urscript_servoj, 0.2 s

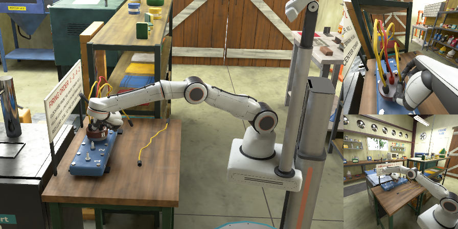R joints -22 59 45 -83 109 120, 821 83 139, 49 -25 -84, -44 -90 2, 6, tips 27 47 153, 27 84 156, 9 64 89, -14 61 79, -31 59 72. Torso joints 529. Base. Camera 121 1640 1007, 20 -88 -43, -97 -23 2
servoj([-0.3843, 1.0289, 0.7892, -1.4402, 1.9079, 2.1026])
rq_move(244)
set_thumb([0.027, 0.047, 0.153])
set_index([0.027, 0.084, 0.156])
set_middle([0.009, 0.064, 0.089])
set_ring([-0.014, 0.061, 0.079])
set_little([-0.031, 0.059, 0.072])
set_torso([0.529])
set_base([0.000, 0.000, 0.0000])

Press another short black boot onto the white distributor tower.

servoj([-0.3842, 1.0294, 0.7857, -1.4431, 1.9155, 2.0946])
rq_move(238)
set_thumb([0.027, 0.044, 0.153])
set_index([0.027, 0.086, 0.156])
set_base([0.000, 0.000, -0.0001])
